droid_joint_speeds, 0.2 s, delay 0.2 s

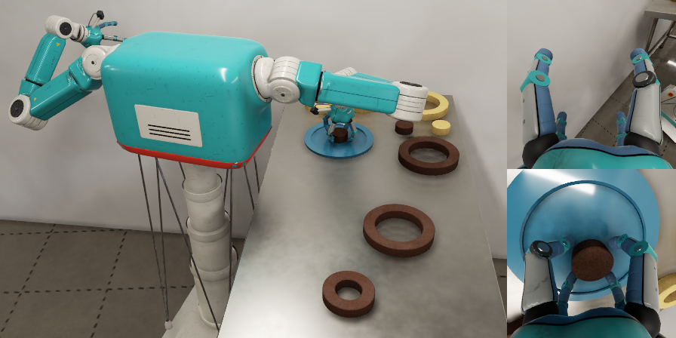R joints 20 79 -39 130 66 -71 73, 331 -351 27, 15 10 -98, 94 -34 11, 68, tips 0 -41 123, 41 0 123, 0 41 123, -41 0 123. L joints -25 52 63 141 -86 79 -73, 293 449 290, 79 -29 -55, -14 -95 29, 126, tips 0 73 123, 73 0 123, 0 -73 123, -73 0 123. Torso joints 496. Base. Camera -1165 -704 962, 75 34 -57, 37 -93 -7

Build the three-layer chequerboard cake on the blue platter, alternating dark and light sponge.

[0.20, 0.14, 0.15, 0.11, 0.29, -0.18, 0.02, 0.24, 0.000, -0.072, 0.000, 0.078, 0.000, 0.000, 0.000, 0.074, 0.000, -0.073, 0.000, 0.000, 0.00, 0.00, 0.00, 0.00, 0.00, 0.00, 0.00, 0.00, 0.000, 0.000, 0.000, 0.000, 0.000, 0.000, 0.000, 0.000, 0.000, 0.000, 0.000, 0.000, 0.000, 0.000, 0.000, 0.00]
